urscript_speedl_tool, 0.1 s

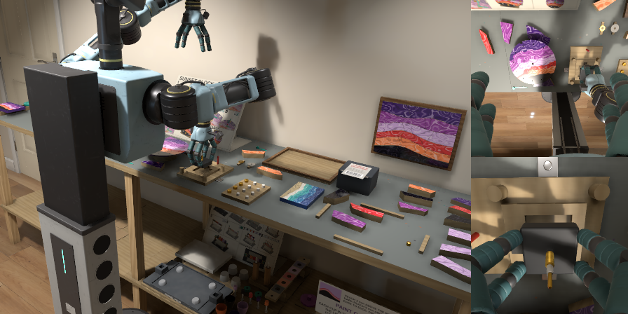R -104 583 1405, 0 100 0, -57 0 -82, 50, tips 19 -33 130, 19 33 131, -19 33 131, -19 -33 131. L -158 197 1612, 0 100 0, 82 0 -57, 112, tips 19 66 131, 19 -66 131, -19 -66 131, -19 66 131. Base. Camera 649, 1 38 93, 100 -4 0

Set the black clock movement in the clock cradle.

speedl(in_tool([0.005, -0.005, 0.018, 0.00, 0.00, 0.00]), a=5) # right
rq_move(175) # right
set_thumb([0.000, 0.000, 0.000]) # right
set_index([0.000, 0.000, 0.000]) # right
set_middle([0.000, 0.000, 0.000]) # right
set_ring([0.000, 0.000, 0.000]) # right
speedl(in_tool([0.000, 0.000, 0.000, 0.00, 0.00, 0.00]), a=5) # left
rq_move(0) # left
set_thumb([0.000, 0.000, 0.000]) # left
set_index([0.000, 0.000, 0.000]) # left
set_middle([0.000, 0.000, 0.000]) # left
set_ring([0.000, 0.000, 0.000]) # left
set_base([0.000, 0.000, 0.00])
